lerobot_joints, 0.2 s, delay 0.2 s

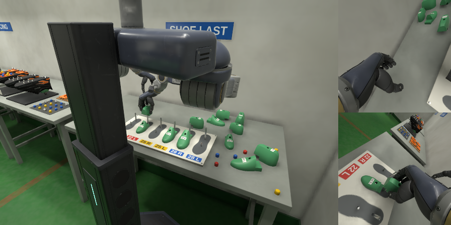R joints -15 76 -89 78 85 -51 -16, 280 254 103, 0 0 -100, -29 96 0, 31, tips 15 23 124, 21 68 126, 4 69 126, -12 66 122, -28 65 109. L joints 96 74 -83 107 83 -64 -12, 423 379 157, 0 0 -100, -94 34 0, 64, tips 15 -8 124, 21 -87 126, 4 -86 125, -12 -87 122, -28 -89 109. Torso joints 592. Base. Camera -311 -438 545, 67 59 -45, 66 -75 0
{"right_j1.pos": -15.5, "right_j2.pos": 75.7, "right_j3.pos": -89.5, "right_j4.pos": 78.5, "right_j5.pos": 85.2, "right_j6.pos": -51.4, "right_j7.pos": -16.2, "right_grip.pos": 32, "right_thumb_x.pos": 15.4, "right_thumb_y.pos": 23.2, "right_thumb_z.pos": 124.1, "right_index_x.pos": 20.8, "right_index_y.pos": 68.5, "right_index_z.pos": 125.6, "right_middle_x.pos": 3.8, "right_middle_y.pos": 69.2, "right_middle_z.pos": 125.6, "right_ring_x.pos": -12.5, "right_ring_y.pos": 66.1, "right_ring_z.pos": 121.8, "right_little_x.pos": -27.7, "right_little_y.pos": 64.6, "right_little_z.pos": 109.0, "left_j1.pos": 95.8, "left_j2.pos": 73.6, "left_j3.pos": -83.5, "left_j4.pos": 106.9, "left_j5.pos": 83.3, "left_j6.pos": -64.3, "left_j7.pos": -11.9, "left_grip.pos": 67, "left_thumb_x.pos": 15.2, "left_thumb_y.pos": -7.5, "left_thumb_z.pos": 124.4, "left_index_x.pos": 20.9, "left_index_y.pos": -86.5, "left_index_z.pos": 125.5, "left_middle_x.pos": 4.2, "left_middle_y.pos": -86.4, "left_middle_z.pos": 125.3, "left_ring_x.pos": -12.4, "left_ring_y.pos": -87.3, "left_ring_z.pos": 121.6, "left_little_x.pos": -27.5, "left_little_y.pos": -88.8, "left_little_z.pos": 109.0, "t1.pos": 591.5, "forward.pos": 0.0, "left.pos": 0.0, "turn_left.pos": 0.0}

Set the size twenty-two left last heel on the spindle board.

{"right_j1.pos": -15.7, "right_j2.pos": 75.7, "right_j3.pos": -90.1, "right_j4.pos": 77.9, "right_j5.pos": 85.8, "right_j6.pos": -50.9, "right_j7.pos": -16.7, "right_grip.pos": 16, "right_thumb_x.pos": 16.6, "right_thumb_y.pos": 56.5, "right_thumb_z.pos": 112.2, "right_index_x.pos": 20.4, "right_index_y.pos": 50.1, "right_index_z.pos": 119.7, "right_middle_x.pos": 4.2, "right_middle_y.pos": 59.8, "right_middle_z.pos": 122.4, "right_ring_x.pos": -12.2, "right_ring_y.pos": 62.0, "right_ring_z.pos": 120.7, "right_little_x.pos": -27.7, "right_little_y.pos": 65.0, "right_little_z.pos": 109.0, "left_j1.pos": 95.8, "left_j2.pos": 73.6, "left_j3.pos": -83.5, "left_j4.pos": 106.9, "left_j5.pos": 83.3, "left_j6.pos": -64.3, "left_j7.pos": -12.0, "left_grip.pos": 67, "left_thumb_x.pos": 15.3, "left_thumb_y.pos": -7.3, "left_thumb_z.pos": 124.4, "left_index_x.pos": 20.9, "left_index_y.pos": -86.5, "left_index_z.pos": 125.0, "left_middle_x.pos": 4.1, "left_middle_y.pos": -86.6, "left_middle_z.pos": 125.3, "left_ring_x.pos": -12.4, "left_ring_y.pos": -87.1, "left_ring_z.pos": 121.6, "left_little_x.pos": -27.2, "left_little_y.pos": -89.7, "left_little_z.pos": 109.0, "t1.pos": 591.7, "forward.pos": -0.2, "left.pos": 0.0, "turn_left.pos": 0.0}
